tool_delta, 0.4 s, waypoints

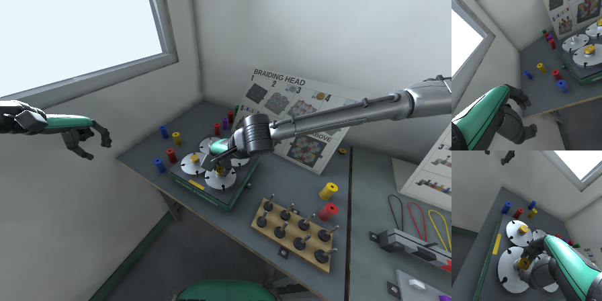R -14 376 291, 0 100 -2, -60 1 80, 17, tips 15 32 124, 25 66 125, 6 62 124, -10 43 56, -22 42 51. L -381 312 318, 0 100 0, -28 0 -96, 38, tips 15 -20 124, 24 -73 125, 6 -73 126, -10 -40 66, -21 -39 60. Base. Head 1 36. Camera 469, 0 71 71, 100 0 0

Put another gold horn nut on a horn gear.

R501499501499499598486t503519493i498488496m500491496r500500500l500500500 L500500500500500499501t500499501m500501499r500500500l501500499 B500500500 E501500
